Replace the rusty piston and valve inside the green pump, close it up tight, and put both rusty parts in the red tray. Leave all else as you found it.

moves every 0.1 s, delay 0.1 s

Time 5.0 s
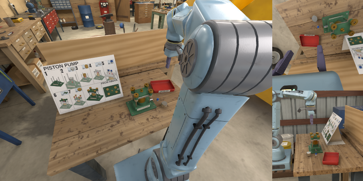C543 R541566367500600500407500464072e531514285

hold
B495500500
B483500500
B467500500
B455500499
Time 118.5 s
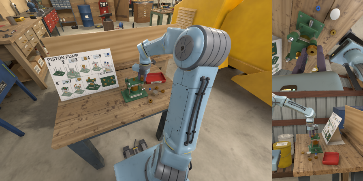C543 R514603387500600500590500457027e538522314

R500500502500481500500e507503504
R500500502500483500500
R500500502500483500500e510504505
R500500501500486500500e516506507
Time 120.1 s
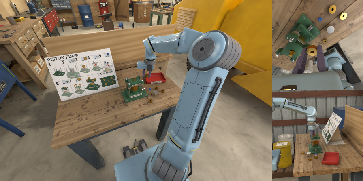C543 R524601393500600499599500484027e553527320

R533532519500512500500
R534533519500512500500
R533532518501512500500
R533532519501512500500
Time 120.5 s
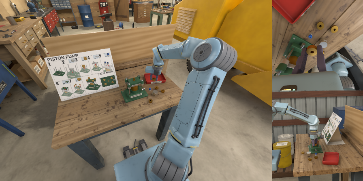C543 R538615401500600499594500466027e560534328

R533533519501513500500
R531531518500512500500
R523527514500509500500
R515524509501506500500
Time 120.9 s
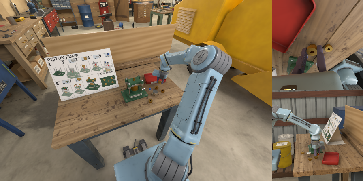C543 R553630409500600499586500449027e566543335

R507518504
R503513501
R500509500
R500508500
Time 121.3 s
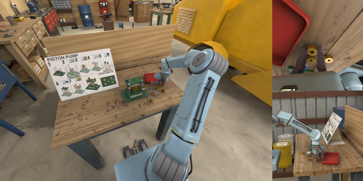C543 R555637411500600500584500446027e569547339

R500505500
hold
hold
R500502500
R500503500
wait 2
R500503500499500500511
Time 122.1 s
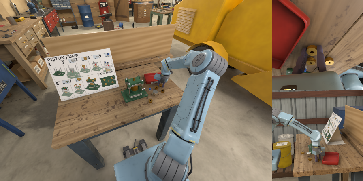C543 R555639411500600501584500446027e569548340

hold
hold
hold
R500497500
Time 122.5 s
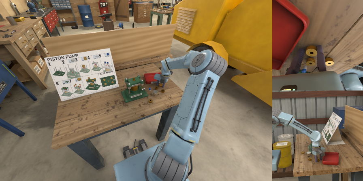C543 R556639411500600500584500446038e569549340

R501490499
R502476498e500491490
R501460499e497486486
R499451499e492482484
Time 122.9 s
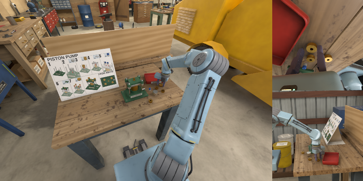C543 R556634410500600500584500446038e569546338

R494448497500502500500e488480484
R485454492500505500532e485480484
R471464486500509500500
R461475480500513500500
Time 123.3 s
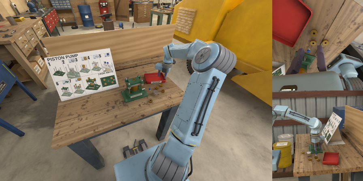C543 R553613409500600500582500443040e564538331

R456483478500515500500
R454486477500515500500
R452487476500515500500
R452487476499516500500
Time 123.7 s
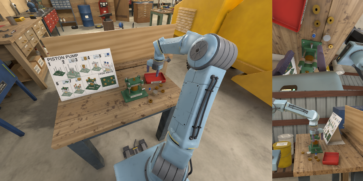C543 R537604401500600501571500429070e553529323

R452487476499516500500
R455488477500515500500
R455488477500515500500
R461490480500513501500
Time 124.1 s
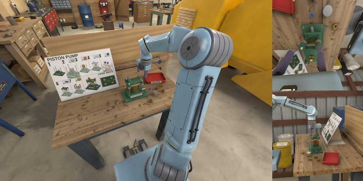C543 R513598390500600500550500413070e542524317

R473493487500509501500
R486497493500505500500
R494501498
R499503500
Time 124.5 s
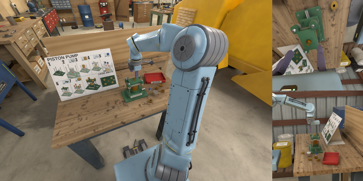C543 R501595384500600500537500407070e536522313

R501502500
hold
hold
hold
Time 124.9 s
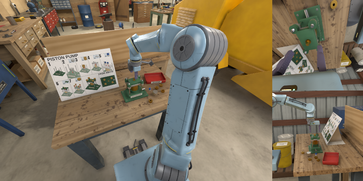C543 R500595384500600500536500407070e536522313

R500508500
R501517500
R502526500e506505510
R501529500
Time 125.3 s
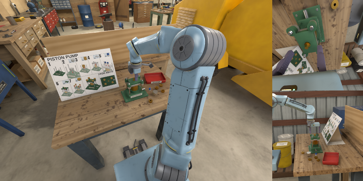C543 R501600384500600500536500407070e536522315

R500522502
R498511503
R499505502
hold
